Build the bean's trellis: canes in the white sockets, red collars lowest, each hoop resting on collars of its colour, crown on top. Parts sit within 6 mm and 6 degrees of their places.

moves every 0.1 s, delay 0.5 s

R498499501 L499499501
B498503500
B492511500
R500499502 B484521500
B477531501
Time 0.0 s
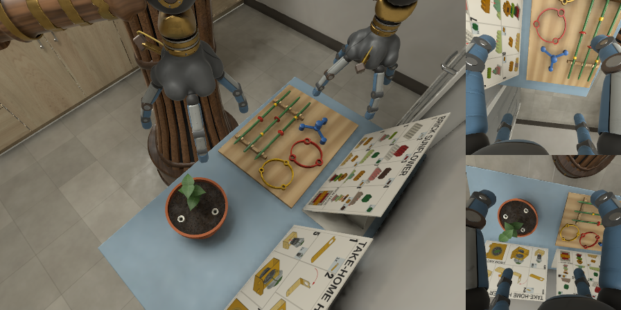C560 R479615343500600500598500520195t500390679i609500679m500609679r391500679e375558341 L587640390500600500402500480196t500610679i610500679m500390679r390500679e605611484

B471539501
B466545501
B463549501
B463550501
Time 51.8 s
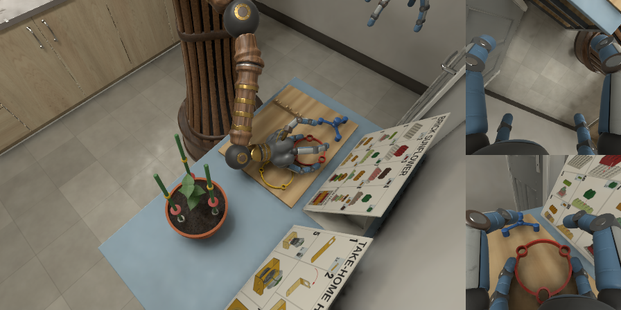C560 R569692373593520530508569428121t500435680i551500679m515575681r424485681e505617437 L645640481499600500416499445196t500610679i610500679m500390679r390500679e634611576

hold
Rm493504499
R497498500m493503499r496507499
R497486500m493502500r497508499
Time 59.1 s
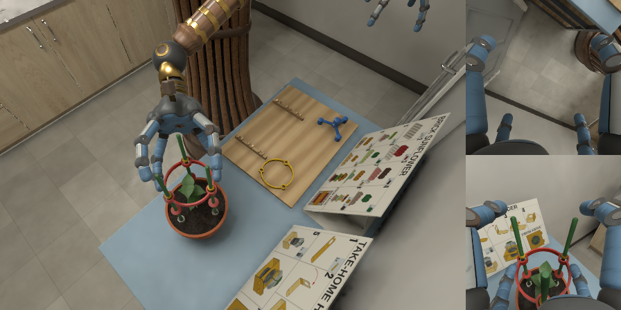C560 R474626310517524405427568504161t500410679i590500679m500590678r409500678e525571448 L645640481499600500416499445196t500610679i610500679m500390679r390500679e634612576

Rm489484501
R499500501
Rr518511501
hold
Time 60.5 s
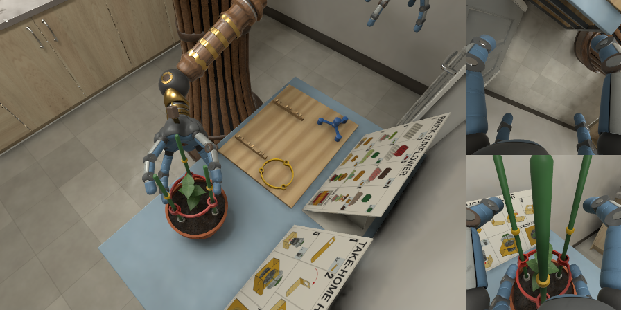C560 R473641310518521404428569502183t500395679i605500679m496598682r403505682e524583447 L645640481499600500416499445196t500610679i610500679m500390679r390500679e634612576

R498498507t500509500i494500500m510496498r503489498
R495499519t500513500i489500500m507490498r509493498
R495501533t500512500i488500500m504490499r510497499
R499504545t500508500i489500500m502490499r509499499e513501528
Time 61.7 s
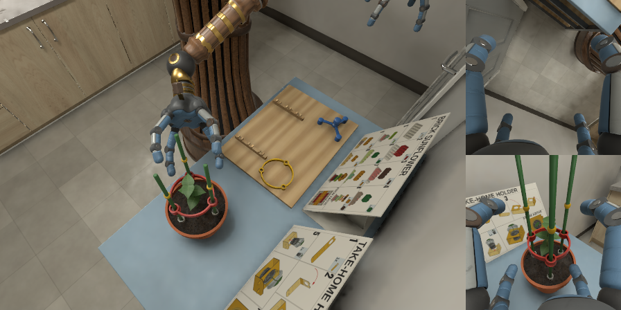C560 R475645332511524404433574510162t500407679i588500679m500589679r410500679e532577465 L645640482499600500416499445196t500610679i610500679m500390679r390500679e634612576

R517510508507515490500t500502500i490500500m500490500r510500500
R517511507506515489500t500498500i499500500m500499500r501500500
R516511506506515489500t500502500r500500499
R516511505507515489500r497500500
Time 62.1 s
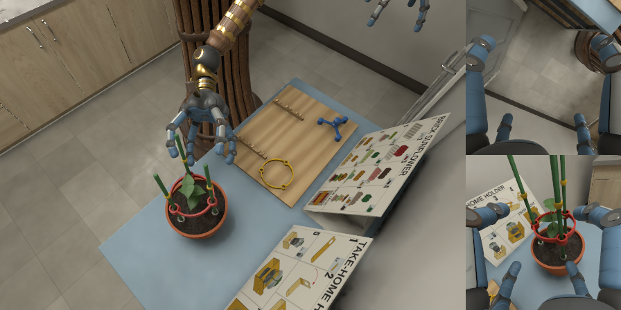C560 R482651338492534406454582533141t500418679i577500679m500579679r421500679e535565472 L645640481499600500416499445196t500610679i610500679m500390679r390500679e634612576

R516510504507515489500r499500500
R516510504506515489500
R516510505506514490500
R516510504506514490500e502519506
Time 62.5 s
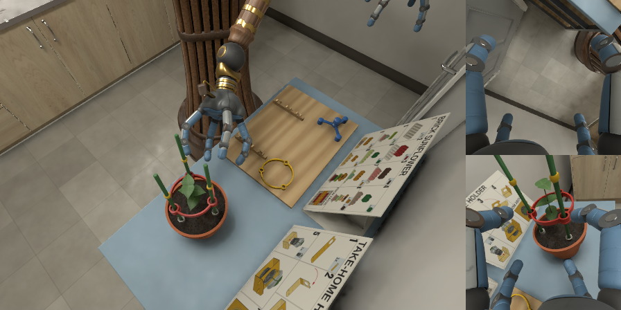C560 R489657341478545413477584549135t500420679i574500679m500574679r425500679e536561478 L645640481499600500416499445196t500610679i610500679m500390679r390500679e634612576

R516510503506515489500e500517501 Le500500500
R515511503507515489500e499516495
R515511503507514489500e498510490
R515510503506514489500
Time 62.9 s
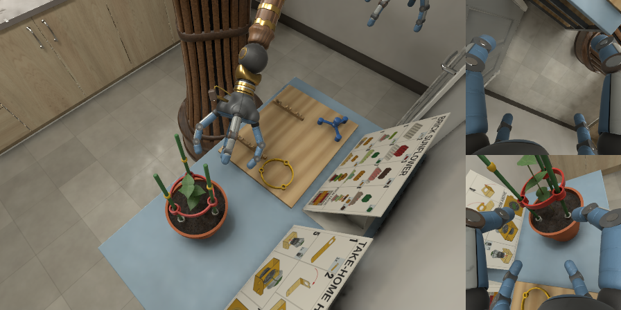C560 R495662343469555423501581558133t500424679i576500679m500576679r424500679e537566483 L645640481499600500416499445196t500610679i610500679m500390679r390500679e634612576

R515510503506514489500
R515511503507514489500
R515510503507514489500
R515510503506515489500
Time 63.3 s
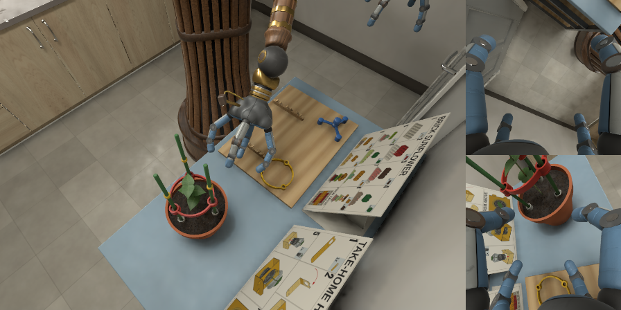C560 R503667345463568436527573563133t500424679i576500679m500576679r424500679e536572481 L645640481499600500416499445196t500610679i610500679m500390679r390500679e634611576

R515511503506515489500
R515511503506514488500
R515510503506514488500
R515511503507514489500
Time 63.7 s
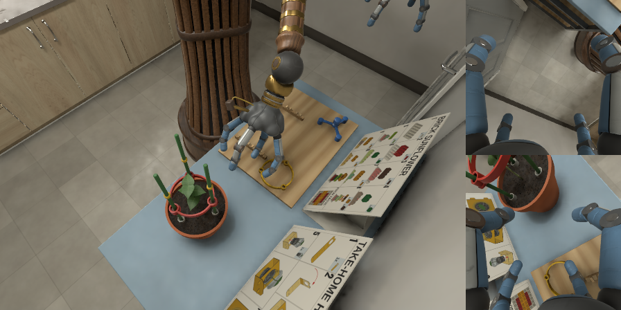C560 R510672346463579452552561560133t500424679i576500679m500576679r424500679e535572474 L645640481499600500416499445196t500610679i610500679m500390679r390500679e633611576

R515511503507514489500
R514511503506514488500
R514511503506514488500
R514511503506514488500
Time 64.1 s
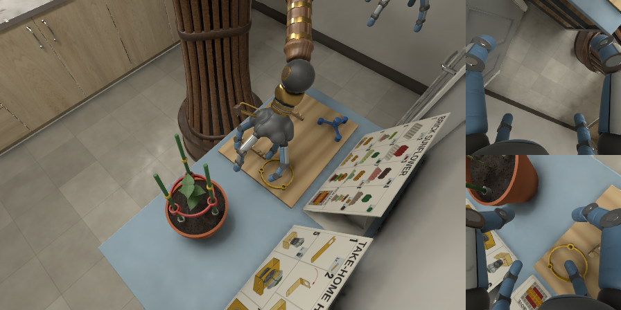C560 R519679348469590469576543549133t500424679i576500679m500576679r424500679e532571464 L645640481499600500416499445196t500610679i610500679m500390679r390500679e633611576

R514511503506514488500
R513512503506514489500
R513512503506514489500
R512513503506512490500
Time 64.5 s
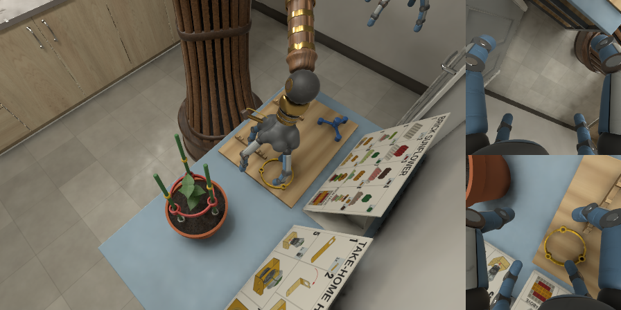C560 R525684349477596482589528536133t500424679i576500679m500576679r424500679e528570454 L645640481499600500416499445196t500610679i610500679m500390679r390500679e633611576

R510511503504509493500
R509510503502505495500
R508507503501502497500
hold
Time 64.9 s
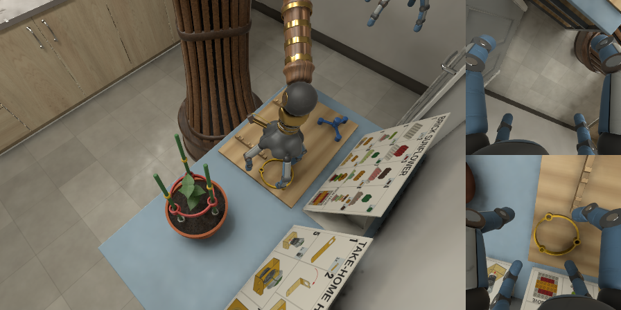C560 R532689351491599494598510516133t500424679i576500679m500576679r424500679e524571446 L645640481499600500416499445196t500610679i610500679m500390679r390500679e633611576

R499500501
hold
hold
R498507500
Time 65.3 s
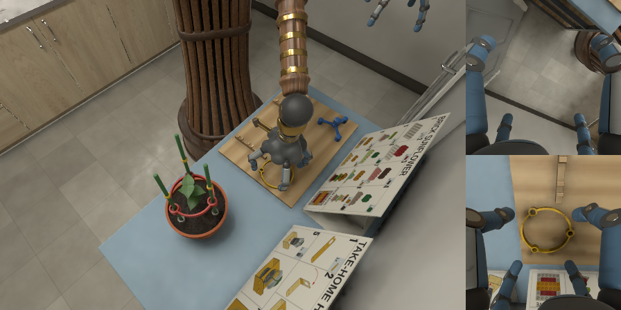C560 R538695352500600500600500505133t500424679i576500679m500576679r424500679e522573442 L645640481499600500416499445196t500610679i610500679m500390679r390500679e633611576

R498514500
R498518500
R499517500
R499515501
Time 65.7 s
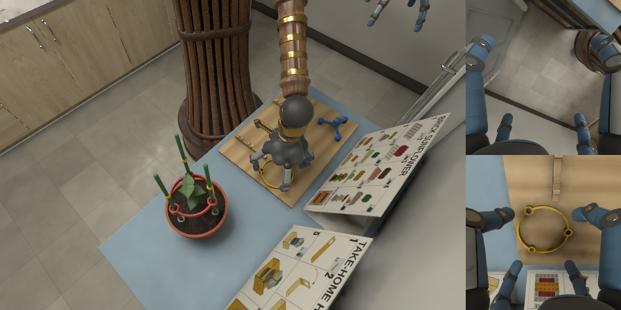C560 R538695352500600500600500505133t500424679i576500679m500576679r424500679e522573442 L645640481499600500416499445196t500610679i610500679m500390679r390500679e633611576

R499511501
R499505501
R499501502
hold
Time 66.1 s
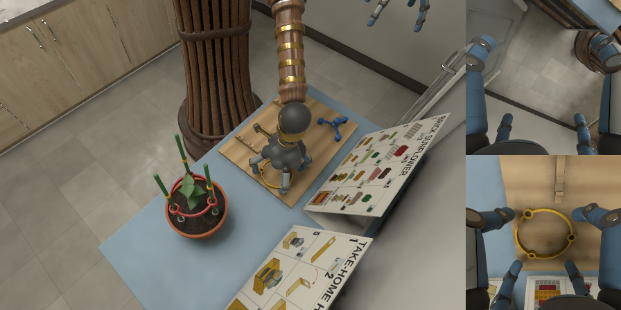C560 R538703352500600501600500505133t500424679i576500679m500576679r424500679e520579440 L645640481499600500416499445196t500610679i610500679m500390679r390500679e633611576

R499499501
Rt500502500i497500500m500498500r503500500
Rt500508500i492500500m500492500r508500500
Rt500511500i488500500m500488500r512500500
